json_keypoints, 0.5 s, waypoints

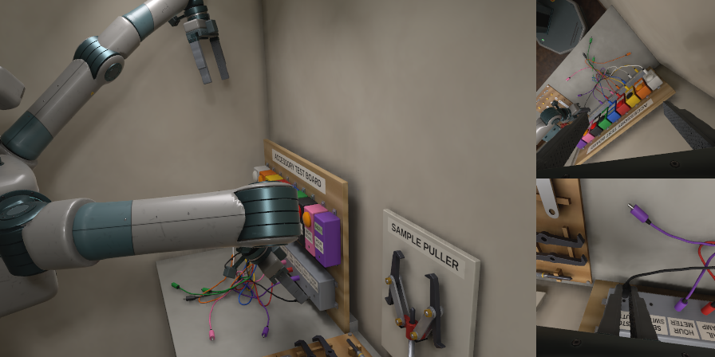R 631 -323 950, 53 -20 -82, 35 94 0, 12. L 697 87 1486, 13 -19 -97, 82 57 0, 128. Base. Camera -49 -1100 1572, 59 76 -28, 78 -62 -6
{"right": {"points": [567.2, -299.0, 1048.4, 625.7, -337.8, 949.7, 636.8, -307.6, 949.7]}, "left": {"points": [681.5, 109.7, 1602.5, 757.9, 129.5, 1485.7, 636.6, 44.7, 1485.6]}, "base": [0.0, 0.0, 0.000]}

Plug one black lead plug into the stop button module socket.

{"right": {"points": [587.9, -307.2, 1047.7, 648.5, -340.3, 949.0, 655.4, -321.5, 949.0]}, "left": {"points": [681.4, 110.4, 1602.4, 757.8, 130.2, 1485.6, 636.5, 45.4, 1485.6]}, "base": [0.1, 0.0, 0.000]}
